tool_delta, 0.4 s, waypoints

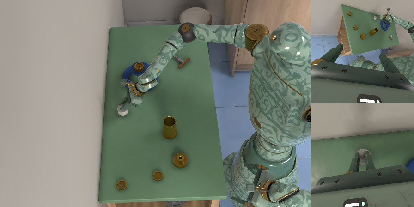R -221 1640 1189, -63 77 -12, -18 1 98, 17. L 245 1308 617, -51 67 54, 39 -38 84, 110. Base. Camera 1698, -3 81 59, 100 4 0

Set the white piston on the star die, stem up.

R525543431487497517492 L500501500 B500500500
